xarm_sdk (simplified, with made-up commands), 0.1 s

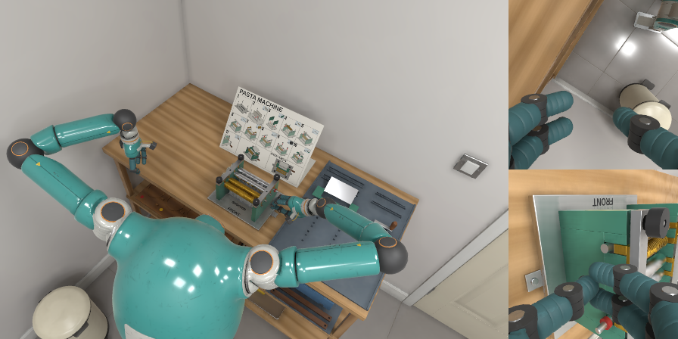R 383 -199 117, 23 73 -65, 19 62 76, 0, tips 0 -4 145, 12 5 146, -12 4 146. L 332 331 200, 0 -1 -100, -97 -24 0, 30, tips 0 24 145, 12 -24 147, -12 -23 147. Base. Camera -371 -264 1249, 62 13 -78, 29 -96 6
right.set_servo_cartesian([382.6, -199.4, 116.8, 130.5, 0.4, 162.9])
right.set_gripper_position(0)
right.move_thumb(0.0, -4.4, 145.0)
right.move_index(11.5, 4.9, 146.1)
right.move_middle(-11.5, 3.7, 146.2)
left.set_servo_cartesian([331.7, 331.1, 200.5, -179.9, -0.3, -76.0])
left.set_gripper_position(205)
left.move_thumb(0.0, 23.9, 145.0)
left.move_index(11.5, -23.5, 146.6)
left.move_middle(-11.5, -23.5, 146.8)
base.move(0.0, 0.0, 0.0)

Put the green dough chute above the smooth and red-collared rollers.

right.set_servo_cartesian([382.6, -208.2, 135.6, 140.0, 0.3, 163.0])
right.move_thumb(0.0, -2.7, 144.4)
right.move_index(11.5, 4.6, 145.3)
right.move_middle(-11.5, 1.7, 145.3)
left.set_servo_cartesian([331.9, 331.0, 200.4, -180.0, -0.3, -76.0])
left.set_gripper_position(207)
left.move_thumb(0.0, 24.2, 145.0)
left.move_index(11.5, -23.4, 146.6)
left.move_middle(-11.5, -23.4, 146.8)
base.move(0.0, -0.1, 0.0)
